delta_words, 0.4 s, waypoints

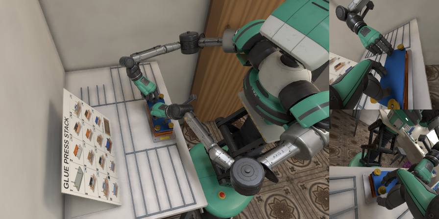R -24 869 758, 1 100 -1, 90 -1 -45, 38, tips 15 20 125, 23 73 126, 6 73 125, -10 40 66, -22 39 60. L 33 874 637, -7 99 7, 75 10 -65, 37, tips 15 -21 124, 24 -73 125, 6 -73 126, -10 -40 66, -21 -39 59. Base. Camera 948, 5 78 62, 100 -6 0

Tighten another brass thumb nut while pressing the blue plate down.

R left 2 up 1 away 1 ccw 6t500500500i500500500m500500500r500500500l500500500 L down 10 tipaway 0 close 2t501498500i500500500m500500500r500500500l500500500 B500500500
